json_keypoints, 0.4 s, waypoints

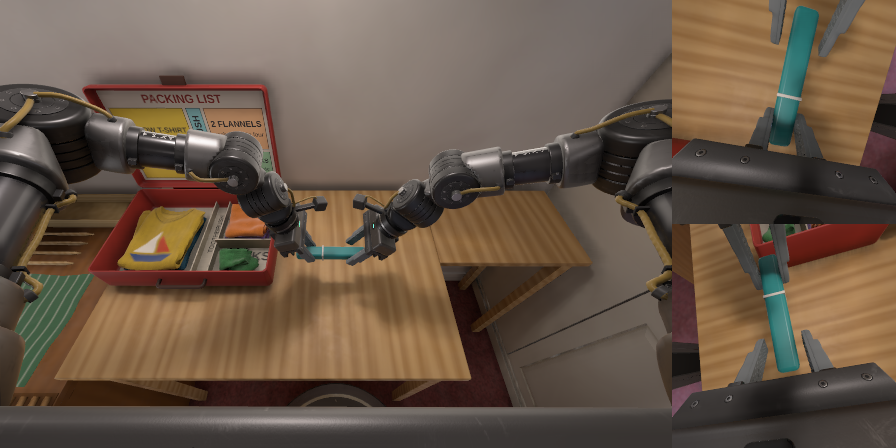R 473 -38 140, 0 58 -82, 100 -1 0, 48. L 473 64 137, 0 -35 -94, -100 0 0, 29. Base. Head 0 52. Camera 126 0 689, 62 0 -79, 0 -100 0
{"right": {"points": [472.9, -106.9, 237.8, 439.2, -37.6, 139.6, 507.6, -38.0, 139.7]}, "left": {"points": [473.3, 105.9, 249.7, 448.6, 64.5, 137.1, 497.6, 64.4, 137.1]}, "base": [0.0, 0.0, 0.000], "head": [0.002, 0.906]}

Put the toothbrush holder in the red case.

{"right": {"points": [472.2, -109.7, 242.7, 435.3, -40.5, 144.5, 510.0, -40.7, 144.6]}, "left": {"points": [473.1, 105.9, 249.9, 453.5, 64.5, 137.3, 492.6, 64.4, 137.3]}}
